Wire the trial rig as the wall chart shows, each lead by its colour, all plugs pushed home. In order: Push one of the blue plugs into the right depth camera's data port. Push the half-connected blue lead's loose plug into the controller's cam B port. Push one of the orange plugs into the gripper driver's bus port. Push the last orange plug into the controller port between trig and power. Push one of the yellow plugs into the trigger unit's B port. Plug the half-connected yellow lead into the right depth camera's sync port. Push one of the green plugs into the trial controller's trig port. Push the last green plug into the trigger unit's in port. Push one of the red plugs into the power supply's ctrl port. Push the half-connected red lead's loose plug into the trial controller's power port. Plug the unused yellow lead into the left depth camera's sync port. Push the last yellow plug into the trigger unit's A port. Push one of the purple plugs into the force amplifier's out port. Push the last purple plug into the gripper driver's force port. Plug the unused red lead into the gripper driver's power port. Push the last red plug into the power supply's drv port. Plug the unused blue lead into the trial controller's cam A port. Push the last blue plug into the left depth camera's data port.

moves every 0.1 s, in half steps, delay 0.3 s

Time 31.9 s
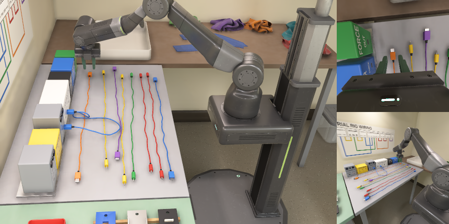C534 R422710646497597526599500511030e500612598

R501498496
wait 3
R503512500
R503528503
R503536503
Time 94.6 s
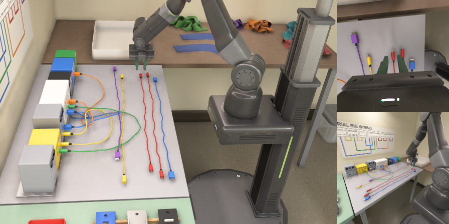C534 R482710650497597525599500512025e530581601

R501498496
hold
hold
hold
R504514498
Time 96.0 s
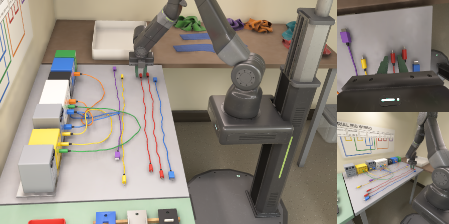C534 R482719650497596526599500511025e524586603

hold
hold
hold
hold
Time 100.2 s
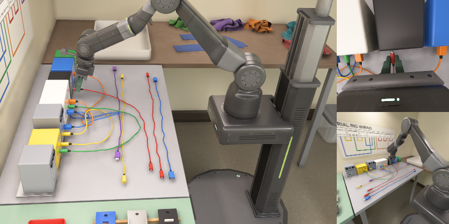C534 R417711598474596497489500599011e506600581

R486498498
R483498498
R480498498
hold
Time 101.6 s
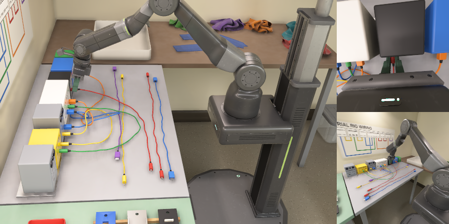C534 R415711597474597497489500599011e504602581

hold
hold
hold
hold
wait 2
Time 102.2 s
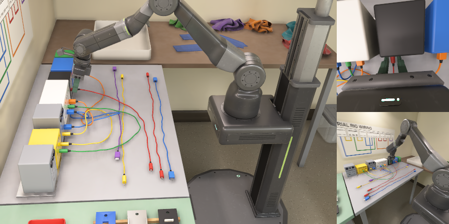C534 R415711597474597497489500599022e505602581

hold
R500484500501500501500
R503468497501500501503
R528456479500494503500
R556454457500488500500
R577464432500478500500
R585480415500468500500
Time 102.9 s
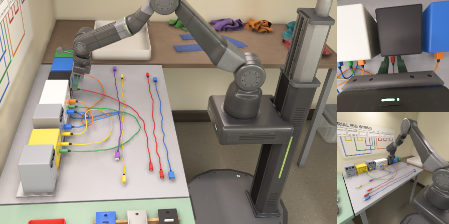C534 R415707597474596497488500599024e508598580

R586492405500462500500
R583494402499458499500
R580496399499454499500
R578496401501452499500
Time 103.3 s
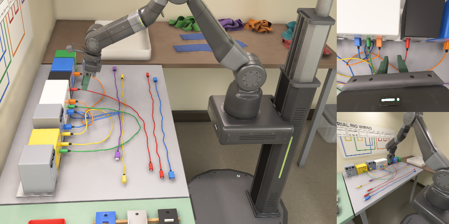C534 R431701582474596492470500595025e520585573

R578498401501450499500
R578498398499450499500
R578500398499448499500
R575500398499448499500
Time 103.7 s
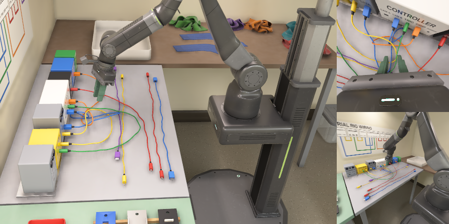C534 R448700560479596485440499580025e530579565

R575500398499448499500
R575502398500448500500
R577504399500450500500
R577506399499454499500
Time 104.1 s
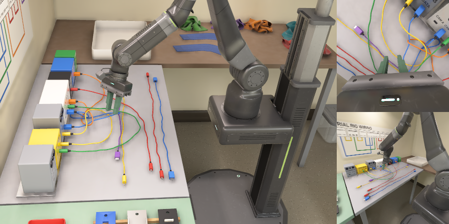C534 R465700538486596478414500551025e537576557

R576508401499456499500
R574512400499458499500
R571516403500462500500
R569520408500468500500
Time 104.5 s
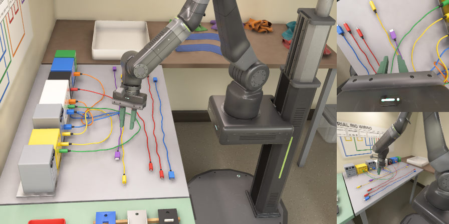C534 R481702516495597475402500518025e543575548

R559528421499480499500
R547530440499490499500
R526518469
R508504491
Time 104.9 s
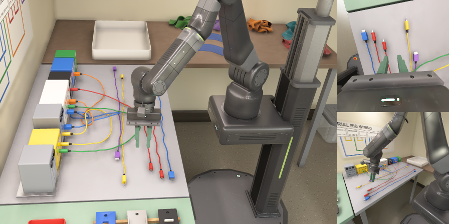C534 R496706496502597475400500491025e547577537

R501498501
hold
R500502503
R500514508
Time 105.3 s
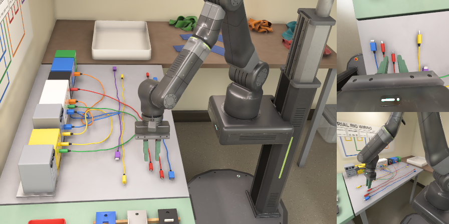C534 R500709490503597475401500489025e548579534

R499528513
R499534510
R500534506
R502528504
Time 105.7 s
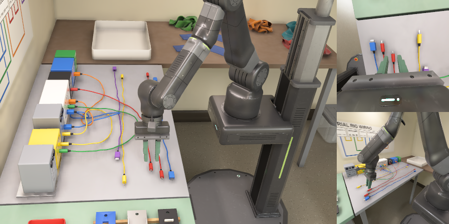C534 R500712491503597474401500489025e546580533

R502520504500500500475
R500508503
R501502501
hold
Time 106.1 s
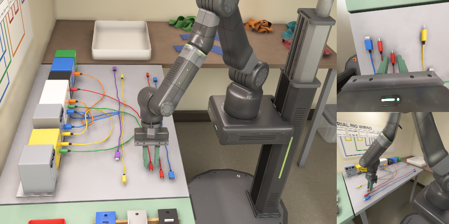C534 R500719491503597474401500489025e543583530

hold
hold
hold
hold
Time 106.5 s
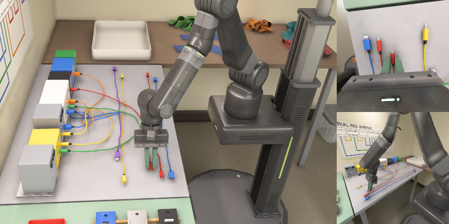C534 R500719491503597474401500489011e542584530

R493468510500504500500
R481438523500510500500
R461426548499522501500
R439434569499532501500
R425450583500540500500
R420464589500546500500
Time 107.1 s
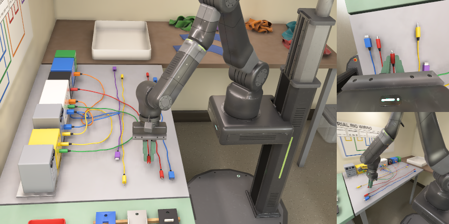C534 R496709496501597474400500498011e545578537

R417474595500550500500
R419480596500552500500
R420486598501554501500
R419490599501554501500
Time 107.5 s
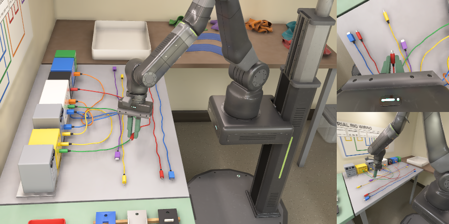C534 R479701515493596474405501530011e543575549

R420492601501556501500
R423494603501556501500
R426496603501556501500
R425498605501554501500
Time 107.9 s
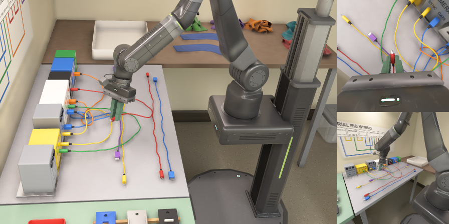C534 R461699536483596480424501565011e536576557

R427500605501552501500
R429500606500550503500
R430504604500546503500
R432510603500540500500
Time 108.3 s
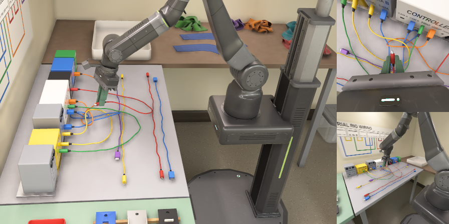C534 R445698559477597488456500590011e528580564

R438532584500530500500
R446552559501520501500
R454556529501510501500
R463544507
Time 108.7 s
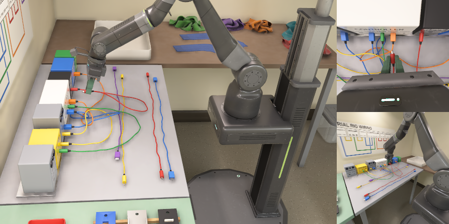C534 R430702580474596495484501599011e518588572

R479524499
hold
hold
hold
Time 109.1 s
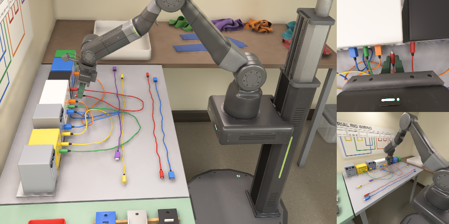C534 R422711583474596497489500599011e509597573

R501498499
hold
R501498499
R501498499
hold
R501498499
hold
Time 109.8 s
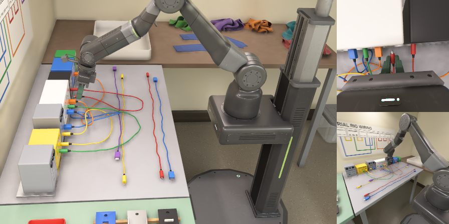C534 R422711583473596497488500599011e509597573

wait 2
R500498500
R494498500
R492498500
R490498499
R490498499
R490498499
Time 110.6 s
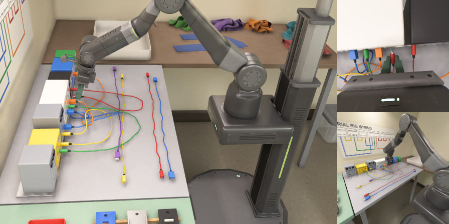C534 R421711583474596497488500599011e508597573

R491500497
R490498499
R487498499
R484498499
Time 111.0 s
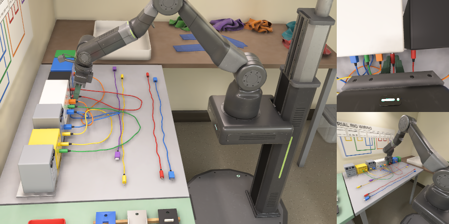C534 R418711583474596497488500599011e507599573

R483498498
R480498498
hold
R493498499
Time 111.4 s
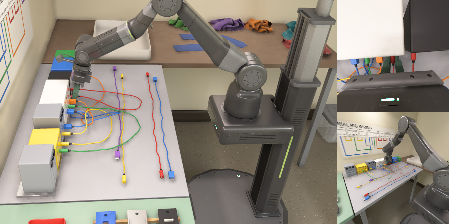C534 R417711583475597497488500599011e506600573

R497498500
hold
hold
R503498500500500500500
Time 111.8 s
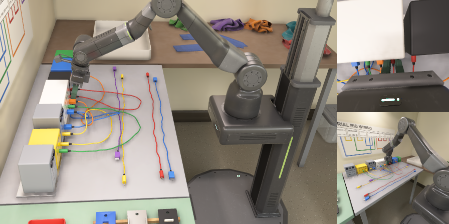C534 R416711582475597497488500599011e506600573

hold
hold
hold
R500498500500500500510
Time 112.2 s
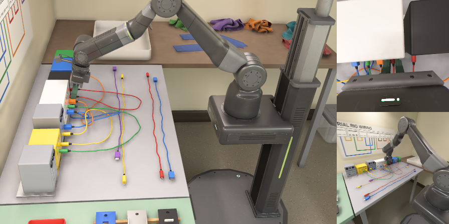C534 R416711582474597497489500599011e506600573

hold
hold
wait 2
R503498500
hold
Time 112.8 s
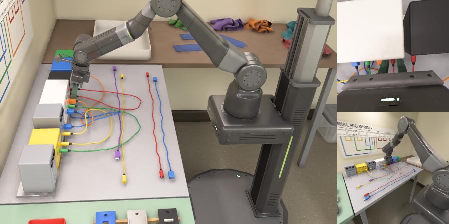C534 R416711582475597497489500599021e506600573

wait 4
R503498503500500503500
hold
R503498500
hold
hold
